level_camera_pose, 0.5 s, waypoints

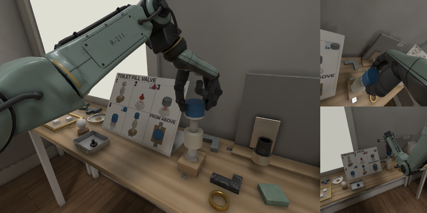R 98 182 441, 0 100 0, 98 0 22, 51, tips 19 19 148, 31 90 149, 8 90 149, -13 52 68. Base. Camera 416, -1 38 92, 100 4 0
R524545360500600500598500522051t500500500i500500500m500500500r500500500 B500500500

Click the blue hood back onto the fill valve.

R524545360500600500598500522052t500499500i500501500m500501500 B499500500
